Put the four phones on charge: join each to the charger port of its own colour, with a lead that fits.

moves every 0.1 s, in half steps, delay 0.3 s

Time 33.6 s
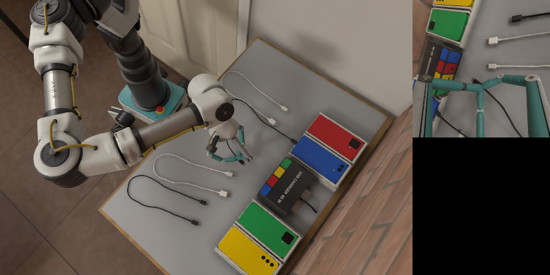C569 R510738317531588465441547565000t500497664i508502666m492502666e411659299

R515506472498494499500
hold
hold
hold
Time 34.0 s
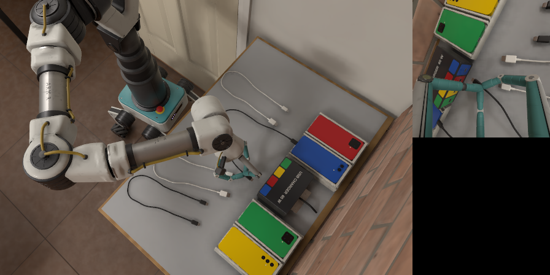C569 R515739306535588469433547557000t500498664i508502666m492502666e407659298

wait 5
R504500497
R510502494
R514506492501498498500
R515504490
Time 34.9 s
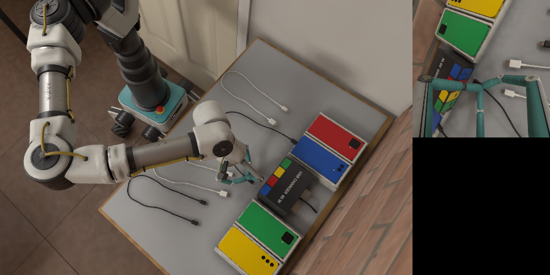C569 R516740304536588469433548557000t500498664i508502666m492502666e407659298

R514502492
R511500492
R510498494
R510498494
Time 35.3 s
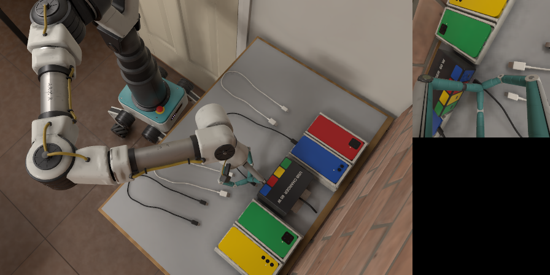C569 R518741302537588470433548557000t500498664i508502666m492502667e408660298

R510498494
R509498496
hold
Ri488495494m512496494
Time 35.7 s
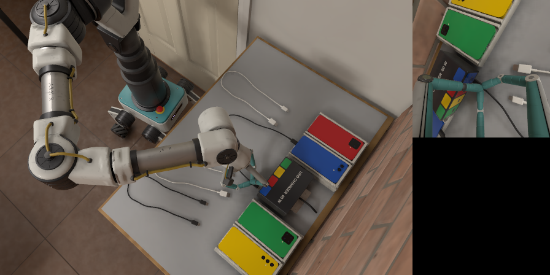C569 R520741301537588470433548556000t500498664i508502666m492502667e409661298

hold
hold
Rt500505498
hold
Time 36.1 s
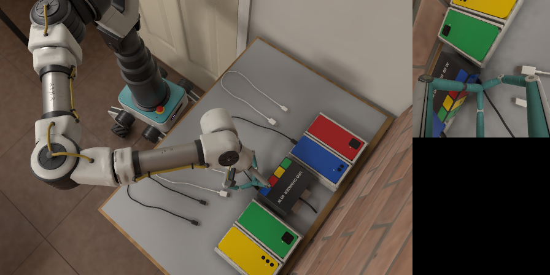C569 R521741300537588470433548556000t500498664i507503666m492502666e410661298

hold
R495498504
R492498507
R487498511
R486496513
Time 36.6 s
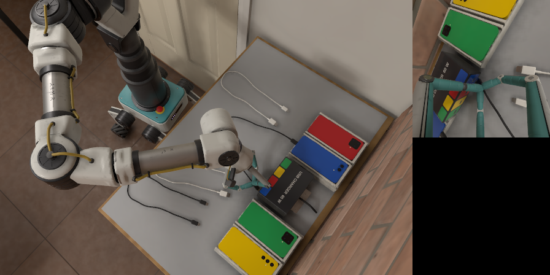C569 R521741300537588470433548556000t500498664i507503667m492502667e410661298

R489496512
hold
hold
hold
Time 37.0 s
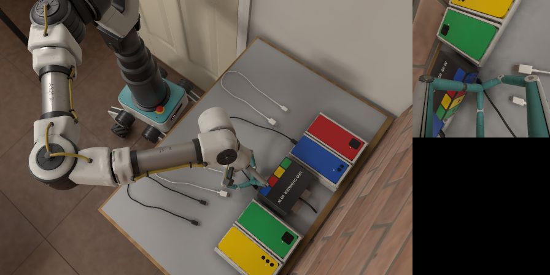C569 R520741301537588470433548556000t500498665i507503667m492502667e409661298

hold
Rt500505497
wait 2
R489490512500502500500
R478478520500504500500
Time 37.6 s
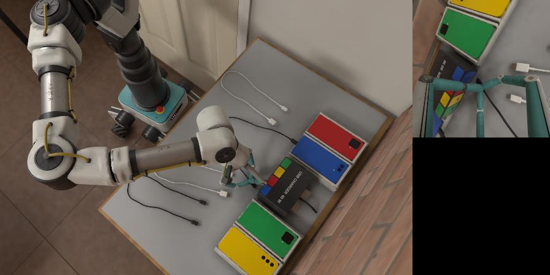C569 R519741302537588470433548556000t500498665i507503667m492502667e408661298

R468458533500508500500
R464442544500512500500
R463442568499518502500e508472502
R463456594501522503500e527474505
R464492608501524503500
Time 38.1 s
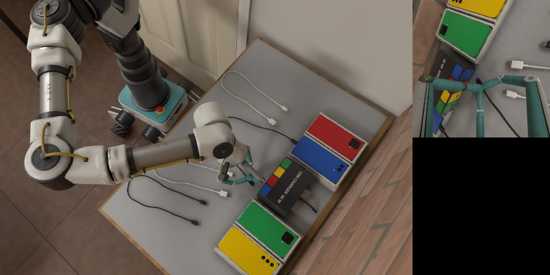C569 R516739304537588469434548558000t500498665i507503667m492502667e407660298

R468530601501524503500
R477560572501518503500
R487572541499512502500
R495564518
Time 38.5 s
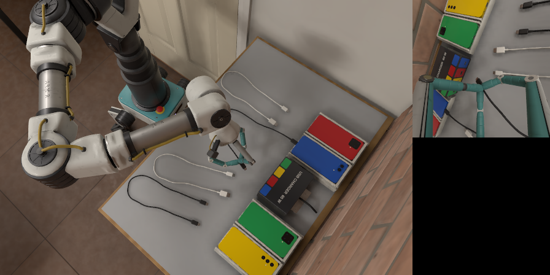C569 R510731316533588466440547565000t500498665i507503667m492502667e410656298

R499550506500502500500
R501528503
hold
R499504502m513496493
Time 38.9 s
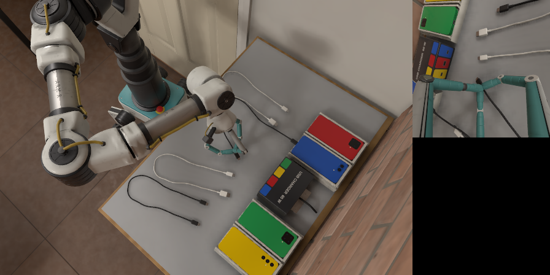C569 R507742325529588463445547570000t500498665i507503667m492502667e416660300

hold
hold
hold
Rt500503498i490495494m511497494
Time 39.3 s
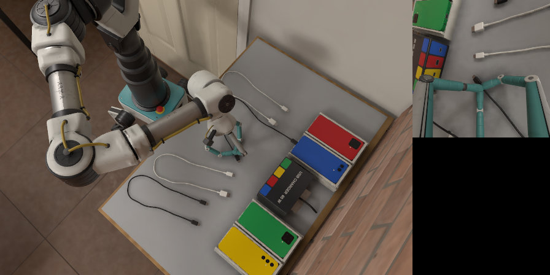C569 R507746325529588463446547570000t500498664i507503667m492501667e417662300

Rt500495500i497499497m503501497
Rt500487503i506504500m495506500
Rt500484503i509506500m492508501
hold
hold
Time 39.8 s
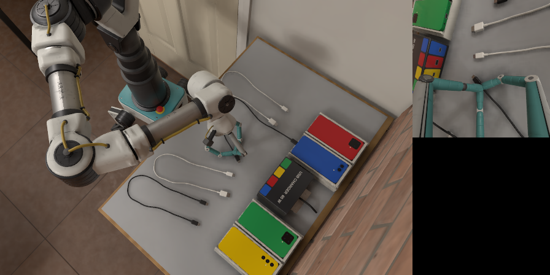C569 R507746325529588463446547570000t500498664i507503667m492501667e417662300

Ri502502501m498502501
Rm498502501
hold
hold
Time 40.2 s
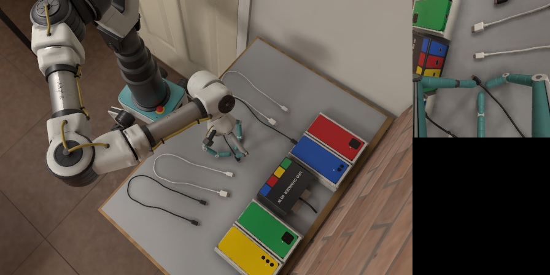C569 R507746325529588463446547570023t500481667i516509667m485508667e417662300

R498492504
R497480505500502500500i501502501m498502501
R495462509500504500500e498480499
R492444514498508499500i500499500m501500500
R488438518498510499500
R489442521
R489456517500506500500
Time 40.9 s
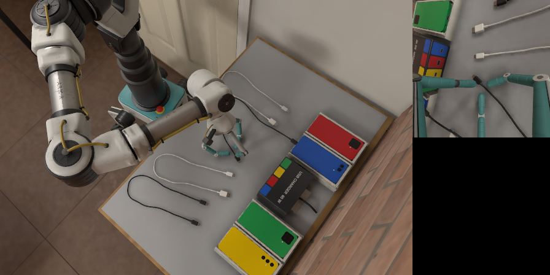C569 R507744325528589463446546570026t500481667i516510668m483510668e417661300

hold
hold
hold
hold
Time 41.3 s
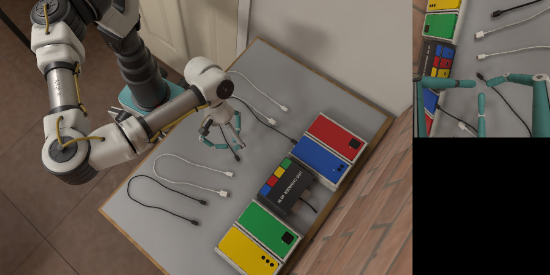C569 R505735328527588461450547572025t500481667i516509668m484510668e418657300

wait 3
R504508497500504500500
R508520490500506500500
R510536485499510502500
R512544482499510502500
R511544483500510500500
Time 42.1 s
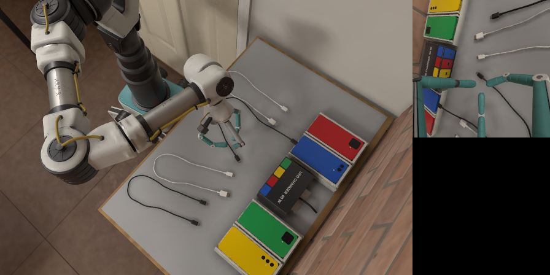C569 R504734328527588461450547573024t500481667i516509668m484510668e418656300

R510540485
R507534492
R505526496
R501516498
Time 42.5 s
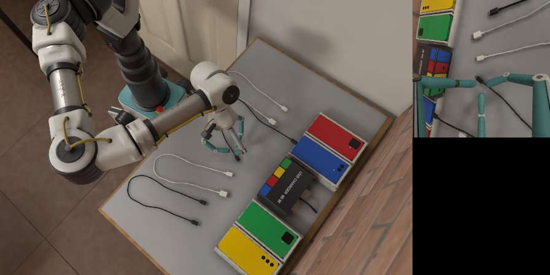C569 R506739325524588460453547575024t500481667i516509668m484510668e420660301

hold
hold
R499502502t500503500i497499500m502498500
Rt500505500i495498500m504497500
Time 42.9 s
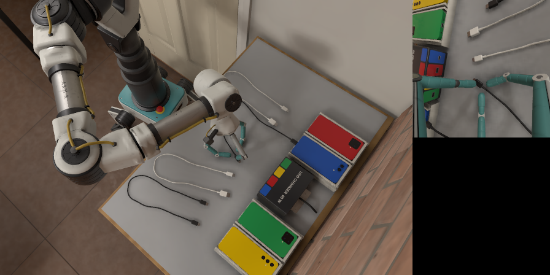C569 R507746323524588460455547576024t500481667i516509668m484510667e420662301

hold
R501502503t500505500i496498500m504498500
Rt500505500i496498500m504498500e500494500
Rt500505500i496498500m504498500
